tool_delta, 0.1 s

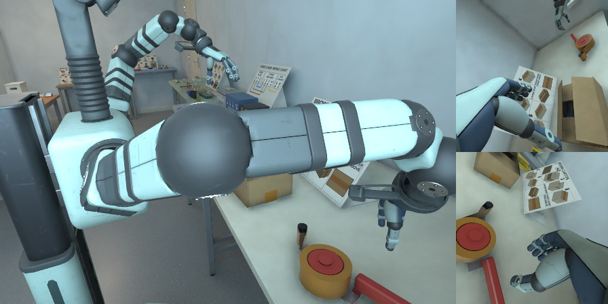R 267 324 390, 0 100 1, 35 -1 94, 48, tips 13 9 105, 18 69 106, 3 70 105, -10 70 102. L -29 121 945, 11 99 -5, -88 12 46, 81, tips 13 10 103, 18 -90 104, 3 -90 105, -11 -90 102. Base. Camera 1282, -2 38 93, 100 5 0

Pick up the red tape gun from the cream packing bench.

R501501503500500502499t500501500i500499500r500499500 L500500500t500500500i500500500m500500500 B500500500
